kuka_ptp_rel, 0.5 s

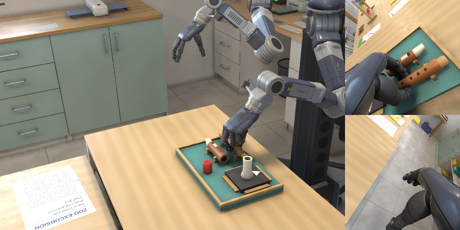R joints -63 66 53 108 -55 -97 -23, 488 -77 1012, 0 0 -100, 100 0 0, 96, tips 15 -12 123, 21 106 124, 4 106 125, -13 107 122, -28 104 102. L joints 67 46 -60 91 41 -74 1, 535 376 853, 0 0 -100, -100 -1 0, 19, tips 15 -29 124, 24 -63 125, 7 -63 125, -10 -40 63, -21 -39 57. Torso joints 534. Base. Camera 1114 1376 1585, -30 -83 -47, -93 37 -5

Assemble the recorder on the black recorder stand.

L: PTP_REL {A1 3.10, A2 -2.08, A3 6.30, A4 2.78, A5 2.86, A6 2.13, A7 4.13}
L: GRIP(4.0)
L: SET_ring({ring_x 0.2, ring_y -1.0, ring_z -5.6})
L: SET_little({little_x -0.2, little_y -0.1, little_z -3.0})
